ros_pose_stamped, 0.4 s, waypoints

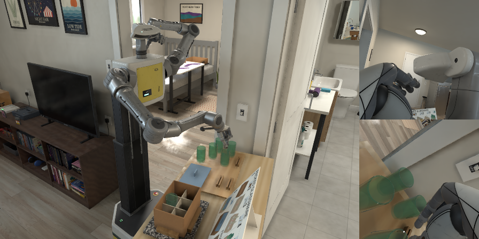R 591 146 141, 38 9 -92, -29 96 -3, 6, tips 16 35 135, 17 67 136, 7 47 81, -11 43 71. L 52 93 679, 36 -80 -48, -88 -11 -47, 104, tips 9 10 133, 25 -112 135, 6 -113 135, -11 -113 131. Camera 1196 -1059 904, -57 71 -41, 78 63 0
right_pose: {position: {x: 0.5912, y: 0.1461, z: 0.1406}, orientation: {x: -0.144, y: 0.970, z: 0.016, w: 0.196}}
right_gripper: {position: 0.0062}
right_thumb: {thumb_x: 0.0159, thumb_y: 0.0347, thumb_z: 0.1346}
right_index: {index_x: 0.0166, index_y: 0.0668, index_z: 0.1359}
right_middle: {middle_x: 0.0069, middle_y: 0.0473, middle_z: 0.0806}
right_ring: {ring_x: -0.0107, ring_y: 0.0432, ring_z: 0.0711}
left_pose: {position: {x: 0.0523, y: 0.0925, z: 0.6787}, orientation: {x: 0.565, y: -0.650, z: 0.487, w: 0.145}}
left_gripper: {position: 0.1037}
left_thumb: {thumb_x: 0.0088, thumb_y: 0.0100, thumb_z: 0.1331}
left_index: {index_x: 0.0249, index_y: -0.1124, index_z: 0.1349}
left_middle: {middle_x: 0.0065, middle_y: -0.1126, middle_z: 0.1353}
left_ring: {ring_x: -0.0114, ring_y: -0.1132, ring_z: 0.1313}

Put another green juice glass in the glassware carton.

right_pose: {position: {x: 0.5927, y: 0.1479, z: 0.1185}, orientation: {x: -0.148, y: 0.968, z: 0.018, w: 0.201}}
right_gripper: {position: 0.0018}
right_thumb: {thumb_x: 0.0164, thumb_y: 0.0391, thumb_z: 0.1346}
right_index: {index_x: 0.0171, index_y: 0.0623, index_z: 0.1359}
right_middle: {middle_x: 0.0067, middle_y: 0.0469, middle_z: 0.0804}
right_ring: {ring_x: -0.0108, ring_y: 0.0434, ring_z: 0.0708}
left_pose: {position: {x: 0.0524, y: 0.0929, z: 0.6787}, orientation: {x: 0.565, y: -0.650, z: 0.487, w: 0.145}}
left_thumb: {thumb_x: 0.0088, thumb_y: 0.0099, thumb_z: 0.1331}
left_middle: {middle_x: 0.0065, middle_y: -0.1125, middle_z: 0.1353}
